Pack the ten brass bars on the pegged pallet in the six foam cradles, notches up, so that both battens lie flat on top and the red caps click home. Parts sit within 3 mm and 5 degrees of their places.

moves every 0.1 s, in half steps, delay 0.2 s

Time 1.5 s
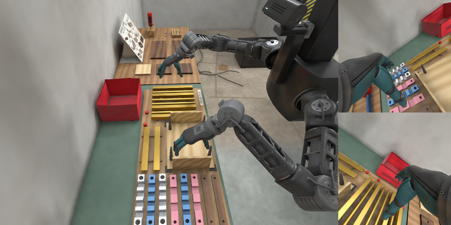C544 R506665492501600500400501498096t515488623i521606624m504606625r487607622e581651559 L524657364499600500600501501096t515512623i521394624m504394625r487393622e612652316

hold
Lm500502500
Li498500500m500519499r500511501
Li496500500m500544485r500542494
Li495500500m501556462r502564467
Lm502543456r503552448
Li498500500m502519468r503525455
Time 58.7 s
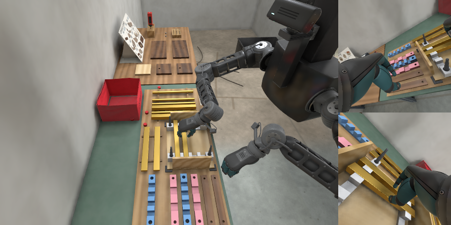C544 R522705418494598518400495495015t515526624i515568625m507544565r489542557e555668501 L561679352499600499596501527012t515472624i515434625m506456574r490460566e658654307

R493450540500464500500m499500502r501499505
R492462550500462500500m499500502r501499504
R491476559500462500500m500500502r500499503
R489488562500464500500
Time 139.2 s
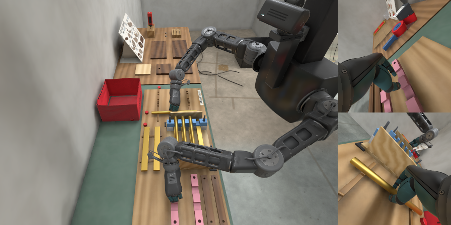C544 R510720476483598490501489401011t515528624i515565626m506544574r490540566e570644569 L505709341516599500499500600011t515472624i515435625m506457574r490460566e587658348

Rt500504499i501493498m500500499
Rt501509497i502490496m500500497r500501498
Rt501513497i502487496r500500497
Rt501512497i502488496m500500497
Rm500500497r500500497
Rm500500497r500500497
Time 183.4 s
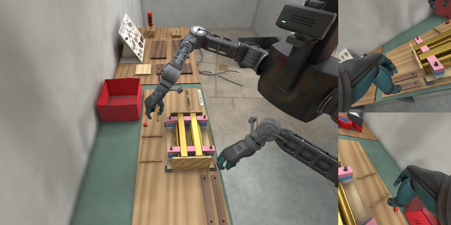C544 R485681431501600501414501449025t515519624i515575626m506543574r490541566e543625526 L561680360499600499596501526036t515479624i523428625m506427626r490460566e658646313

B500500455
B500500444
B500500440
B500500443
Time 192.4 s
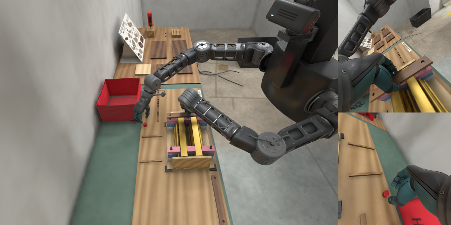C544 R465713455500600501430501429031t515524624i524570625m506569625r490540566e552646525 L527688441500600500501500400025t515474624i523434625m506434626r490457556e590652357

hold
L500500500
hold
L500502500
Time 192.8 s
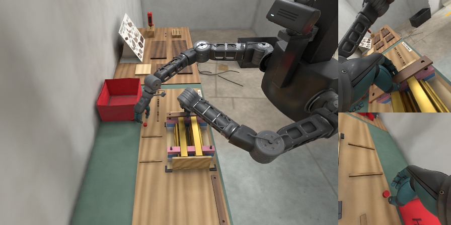C544 R465713455500600501430501428031t515524624i524570625m506569625r490540566e552646525 L526689442500600500502500400025t515474624i523434625m506434626r490457556e589652359

L500506500
L500510500
L500512500499502502500
L500512500500502504500
L500512500
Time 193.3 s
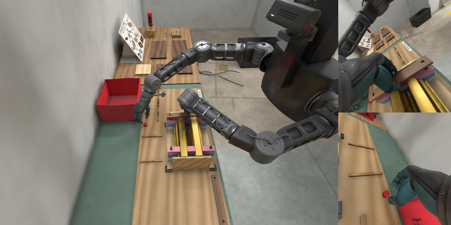C544 R465713455500600501430501428031t515524624i524570625m506569625r490540566e552646525 L526690442500600500502500400025t515474624i523434625m506434626r490457556e589653359

L501512498
L500510500499502502500
L500510500
L502512501501500503500
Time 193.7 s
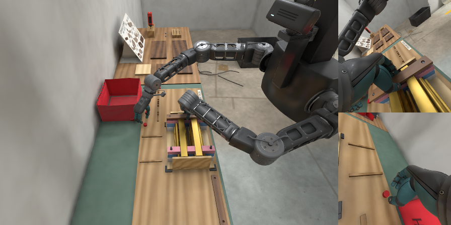C544 R465713455500600501430501428031t515524624i524570625m506569625r490540566e552646525 L526693442498600501501501400025t515474624i523434625m506434626r490457556e590654358

L500510500
L500506500500500500500
hold
hold
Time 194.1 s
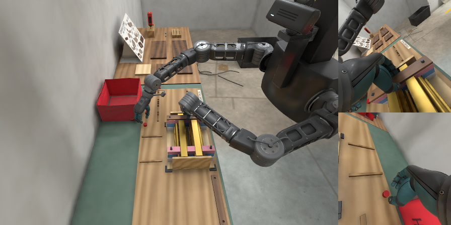C544 R465713455500600501430501428031t515524624i524570625m506569625r490540566e552646525 L527695442496600501500501400025t515474624i523434625m506434626r490457556e590656357

hold
L500500500t500490498i499505499m500506498
L500498500t500498500i500501500m500501500
Lt500502500i500498500m500498500
L500494500t500503500i500496500m500496500
L501484498500498500500t500504500i500495500m500495500
L504474491500494500500
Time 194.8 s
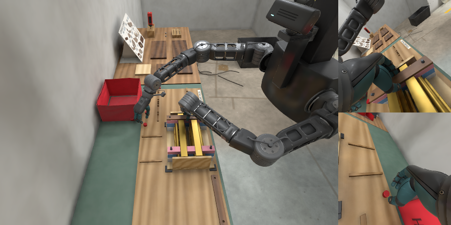C544 R465713455500600501430501428031t515524624i524570625m506569625r490540566e552646525 L526695442497600501500501400027t515476624i523434626m506434626r490457556e590656358

L509474465500484500500t500501500i500497500m500497500r500502504
L518478436500472500500r500501505
L524488419501466498500r500500506e547488415
L526496414501466498500r500501506
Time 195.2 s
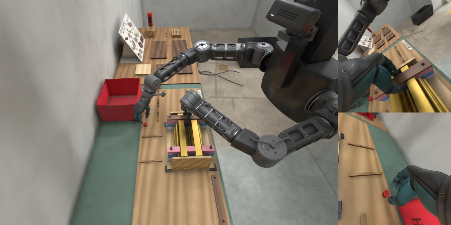C544 R465713455500600501430501428031t515524624i524570625m506569625r490540566e552646525 L527690439496600501506501400036t514479624i523428626m506429626r490458556e591654353

L526502414501464498500r500501505
L526504414501464498500
L526504414500464500500
L524504413500464500500r500500501
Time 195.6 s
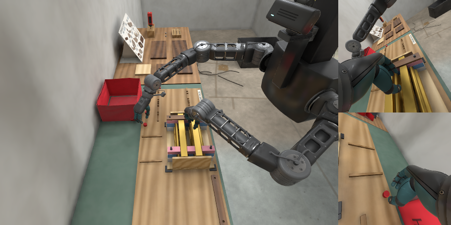C544 R465713455500600501430501428031t515524624i524570625m506569625r490540566e552646525 L532689421497600500532501405036t515479624i523427626m506428626r490459564e603652335

L524504413501466498500e571490443
L526504414501466498500e573488448
L526504414501464498500e573490455
L526504414501464498500e572492461
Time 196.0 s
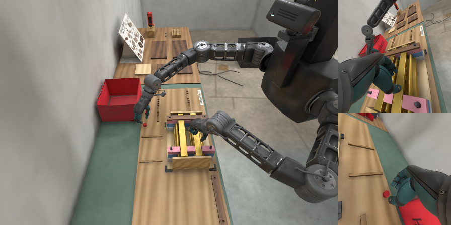C544 R465713455500600501430501428031t515524624i524570625m506569625r490540566e552646525 L538690402497600500556502417036t515479624i523427626m506428626r490459566e618651322

L525504411500464500500e572494467
L525502411500464500500e576490469
Re500494500 L524504413501464498500e571488475
L526504414501466498500
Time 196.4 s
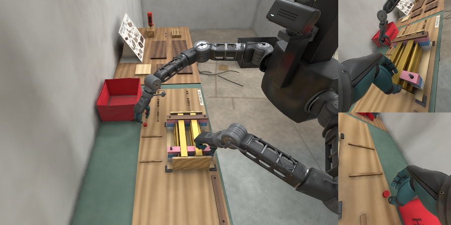C544 R465713455500600501430501428031t515524624i524570625m506569625r490540566e552646525 L542690385498600500574502433036t515479624i523427626m506428626r490459566e634650312

L526502414500466500500
L524504413498464499500
L526508414499464497500
L525516417501464498500
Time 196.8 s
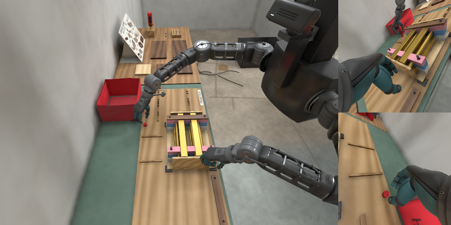C544 R465713455500600501430501428031t515524624i524570625m506569625r490540566e552645525 L548691364498600500591502458036t515479624i523427626m506428626r490459566e649648308

L520538430500464500500
L515562448500466500500
L508576473500470500500
L504578491498476499500
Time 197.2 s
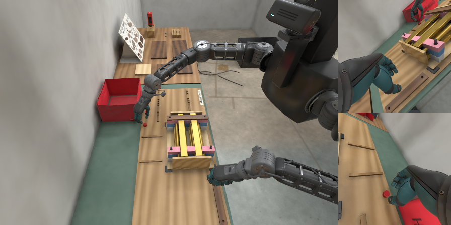C544 R465713455500600501430501428031t515524624i524570625m506569625r490540566e552645525 L553696346499600500599501484036t515479624i523427626m506428626r490459566e661646306

L501558498498486499500
L500532500
L501512498
hold
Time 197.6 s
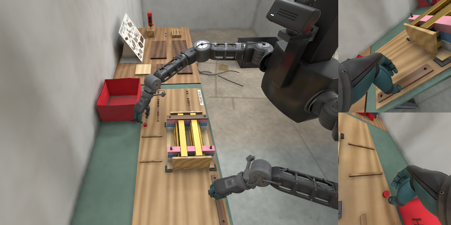C544 R465713455500600501430501429031t515524624i524570625m506569625r490540566e552645525 L554711343499600500600501501036t515479624i523427626m506428626r490459566e662650306

hold
hold
L500512500
L500524500
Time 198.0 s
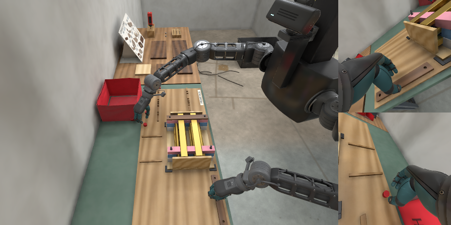C544 R465713455500600501430501428031t515524624i524570625m506569625r490540566e552645525 L554712342499600500600501502036t515479624i523427626m506428626r490459566e662650306

L500532500
L500532500
L500526500
L500518500
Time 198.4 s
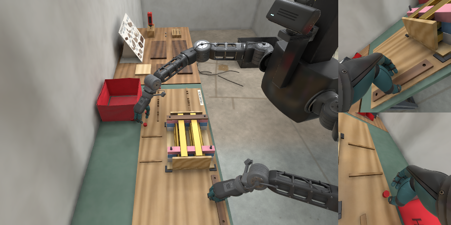C544 R465713455500600501430501428031t515524624i524570625m506569625r490540566e552645525 L554716342499600500600501502036t515479624i523427626m506428626r490459566e661651307

L499510502502500501500
hold
hold
hold
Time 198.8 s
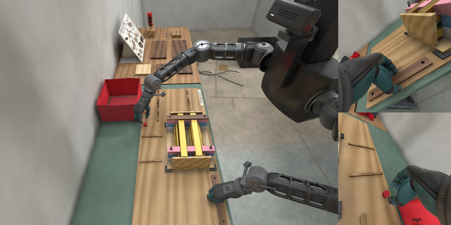C544 R465713455500600501430501428031t515524624i524570625m506569625r490540566e552645525 L554721343499600500600501501036t515479624i523427626m506428626r490459566e661652307

Lt500495500i500506500m500506500
hold
Lt500495500i500506500
Lt500498500i500506500m500503500
Li500502499m500502499
Lt501492498i500504498m500504498r500500499
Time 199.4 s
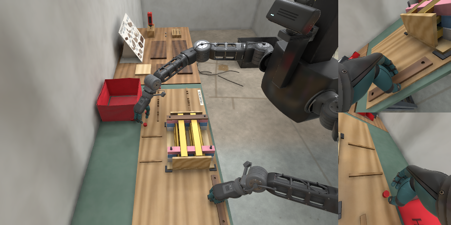C544 R465713455500600501430501428031t515524624i524570625m506569625r490540566e552645525 L554721343499600500600501501028t515476625i523433626m506433626r490459566e661652307

Lt502485496i499506498m500507497r500500497
Lt502481495i499508498m500508497
Lr500500497
Lm499508497r500500497
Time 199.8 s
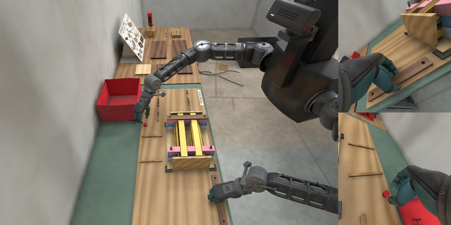C544 R465713455500600501430501428031t515524624i524570625m506569625r490540566e552645525 L554721343499600500600501502027t515475624i524434625m506434625r490459565e661652307

hold
Lr500500497
hold
Li499509497r500499497
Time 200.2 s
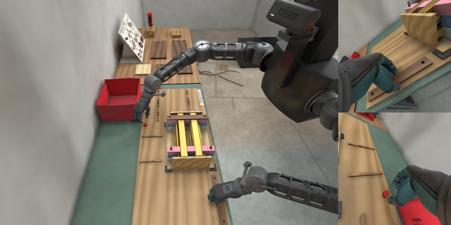C544 R465713455500600501430501428031t515524624i524570625m506569625r490540566e552645525 L554721343499600500600501502025t515474624i524434625m506434625r490459561e661652307

hold
hold
L500486500i499508498r500499498
L500472500500502500500
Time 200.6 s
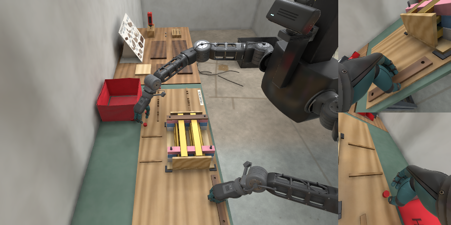C544 R465713455500600501430501428031t515524624i524570625m506569625r490540566e552645525 L554721343499600500600501501025t515474624i524434625m506434625r490459558e661652307

L498452499500506500500
L498440499500512500500
L500440500500522500500
L499444504500532500500e501478498
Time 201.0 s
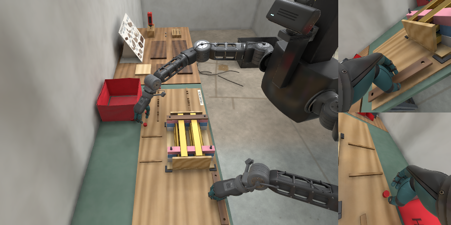C544 R465713455500600501430501428031t515524624i524570625m506569625r490540566e552645525 L554713343499600500600501498025t515474624i524434625m506434625r490458556e662651307

L493448512500536500500
L486452520500536500500
L482462532500536500500
L478466536500536500500
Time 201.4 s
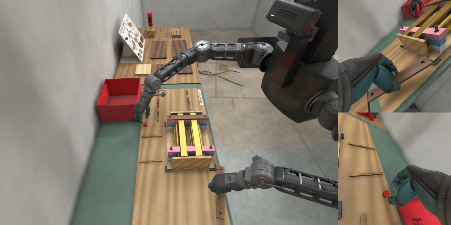C544 R465713455500600501430501428031t515524624i524570625m506569625r490540566e552646525 L553701344499600500597501475025t515474624i524434625m506434625r490458556e662647306

L476472540500536500500
L476478542500536500500
L475484544500536500500
L474486546500536500500
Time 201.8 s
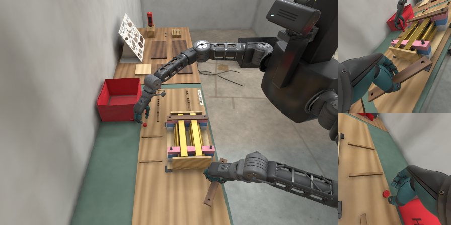C544 R465713455500600501430501428031t515524624i524570625m506569625r490540566e552646525 L549694352499600500587501450025t515474624i524434625m506434625r490458556e655647307

L474488546500536500500
L474490546500536500500
L474492546500536500500
L474492546500536500500
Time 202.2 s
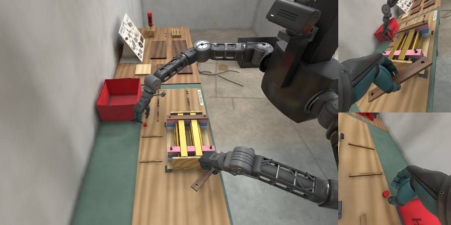C544 R465713455500600501430501428031t515524624i524570625m506569625r490540566e552646525 L543692362499600500570501428025t515474624i524434625m506434625r490458556e643649309

L474490546500536500500t500483495i499509498m500508498r500499500
L474490548500538500500e438498528
L474490548500536500500
L472490545500536500500
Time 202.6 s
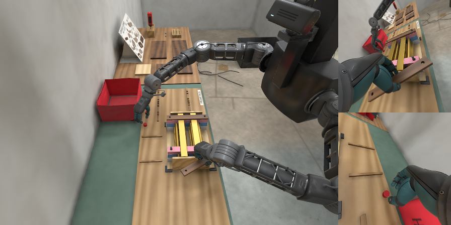C544 R465713455500600501430501428031t515524624i524570625m506569625r490540566e552646525 L538690372499600500548501412025t514474624i524434625m506434625r490457556e631651314

L474492546500536500500
L474494548500536500500
L472496547500536500500
L473498543500534500500
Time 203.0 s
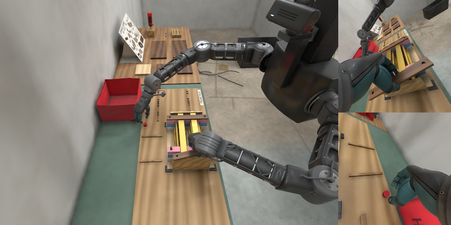C544 R465713455500600501430501428031t515524624i524570625m506569625r490540566e552646525 L532688383499600500522500402025t514474624i524434625m506433626r490457556e617651322

L480502535500522500500
L486508525t503483496
L494508511
hold
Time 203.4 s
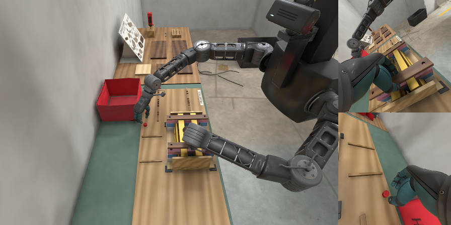C544 R465713455500600501430501429031t515524624i524570625m506569625r490540566e552646525 L527688391500600500501500400025t514474624i524434625m506433626r490457556e606651332

L500500500
hold
hold
L502504501499500502500
L502508501
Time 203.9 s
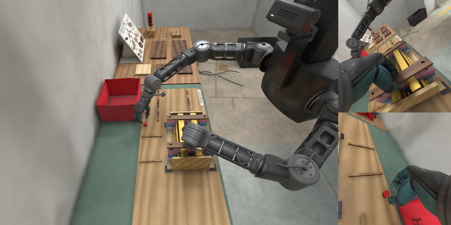C544 R465713455500600501430501428031t515524624i524570625m506569625r490540566e552646525 L527689392500600500502500400025t515474624i524434625m506434626r490457556e605652333

L502510501499498502500
L500512500e504496495
L500512500e503498497
L500510500
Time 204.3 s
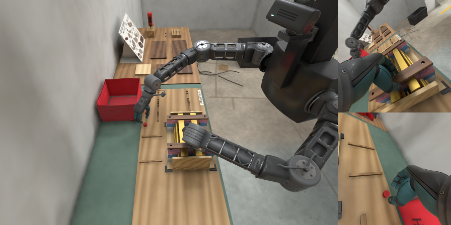C544 R465713455500600501430501428031t515524624i524570625m506569625r490540566e552646525 L527691392498600500503500400025t515474624i524434625m506434626r490457556e606652332

L500510500
L500512500
L500512500
L500512500
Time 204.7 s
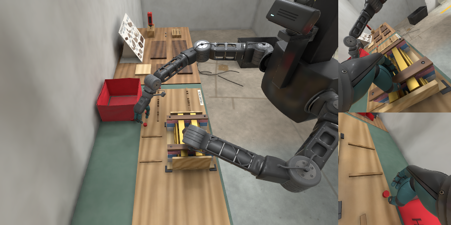C544 R465713455500600501430501428031t515524624i524570625m506569625r490540566e552646525 L527693392498600500502500400025t515474624i524434625m506434626r490457556e606652332

hold
L500502500
hold
hold
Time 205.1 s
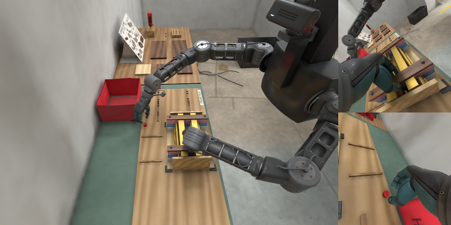C544 R465713455500600501430501428031t515524624i524570625m506569625r490540566e552646525 L527695392498600500503500400025t515474624i524434625m506434626r490457556e606654332

R503512497
R505524493
R507530492
R504530495
R503528499
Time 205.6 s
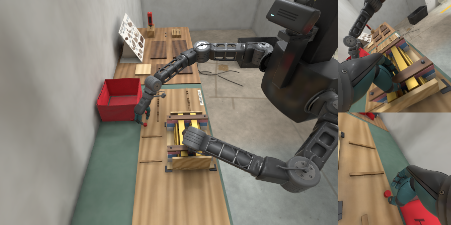C544 R466715455500600501430501428031t515524624i524570625m506569625r490540566e552647524 L527695392498600500503500400025t515474624i524434625m506434626r490457556e606654332

R500520500
R501510498
hold
R500500500
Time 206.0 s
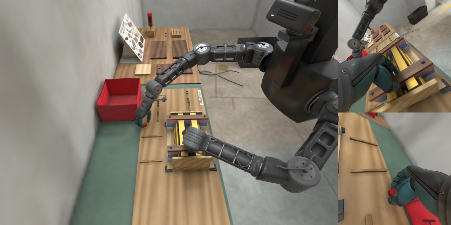C544 R466720454500600501430501429031t515524624i524570625m506569625r490540566e552650523 L527695392498600500503500400025t515474624i524434625m506434626r490457556e606654332

hold
Rt500504500i500495500m500496500 Lt502487496i499507498m500507497
Lt501496499i500502499m500502499
Rt500504500i500495500m500496500 Lt500501500i500499500m500499500
Rt500504500i500495500m500496500 Lt500503500i500496500m500496500
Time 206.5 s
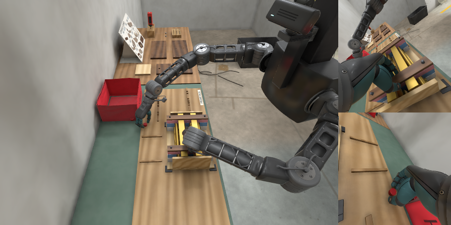C544 R466721454500600501430501428030t515524624i524569625m506569625r490540566e552650523 L527695392498600500503500400025t515474624i524434625m506434626r490457556e606654332

Ri500495500m500496500 Lt500505500i500495500m500495500
Rt500503500i500495500m500496500 Li500495500m500494500r500502504
Rt500503500i500494500m500496500 Lt500502500m500497500r500501505
Rt500499500i500500499m500496500 Lr500501505
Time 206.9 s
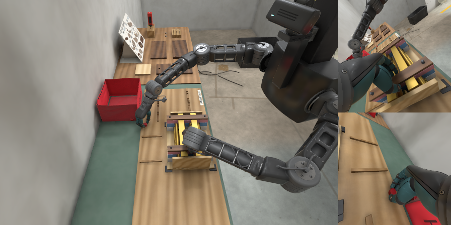C544 R466721454500600501430501429018t515529624i524562626m506563625r490540566e552650523 L527695392498600500503500400034t515478624i524430625m506430626r490457556e606654332

Ri500501499m500495500 Lt500499500r500501505
Rt500506499i499496499m500499500 Lr500501505
Rt501517495i499490498m500496497r500500497 Lr500501504
Rt501518495
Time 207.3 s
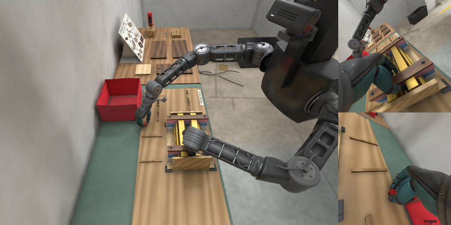C544 R466721454500600501430501429017t515527624i524561625m506559626r490540566e552650523 L527695392498600500503500400037t515479624i524428625m506427626r490459563e606654332

Rt501514496i499493497r500500497
R500498500t502516495i498491497m499493497r500500497 L500498500
R500486500t503517495i497490497m499492497r500500497 L498486499
R501468498r500500497 L493470495
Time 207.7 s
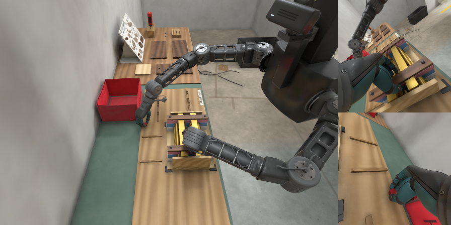C544 R466721454500600501430501428014t514531624i525559625m507560625r490540563e552650523 L527695392498600500503500400036t515479624i524428625m506427626r490459566e606654332

R504438495499496502500m500493497r500500497e503466516 L474452478
R512412492499490502500i498490496 L453440461501500498500
R529406479500484500500r500501497 L438440449
R549416465501480498500 L438454449501500498500
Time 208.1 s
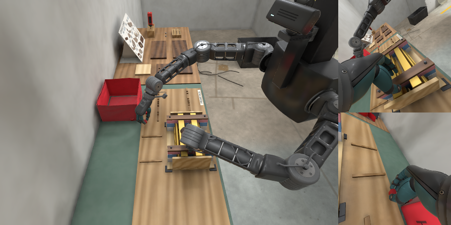C544 R467714453500600500431500428013t515531624i524559626m506559625r490540560e552646525 L525689390498600500503500400036t515479624i524428625m506427626r490459566e605651333

R570436451501478498500e505466515 L458478463
R583456444501478498500t503520494i498488496m500492497r499501499e505466510 L479498481
R589472439500478500500t503518494i498489496m500493497 L492506493
R590482438500476500500t503520494i498488496r500501499
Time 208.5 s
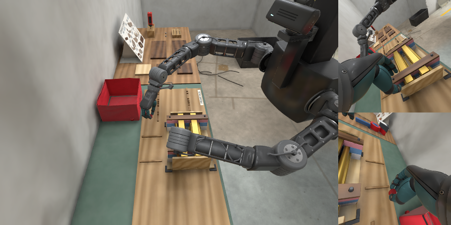C544 R479695444500600500443500418013t515531624i524559626m506559625r490541557e553638529 L513679380500600501503501400036t515479624i524428625m506427626r490459566e597645342

R590484436499476497500t503522492i497487495m499491496r500501499
R591484434499478497500t503520493i497488495m499492496e498488489
R590484436500478500500t503518494i497489496m499493497e497484484
R590484436500478500500t503517495e496486477
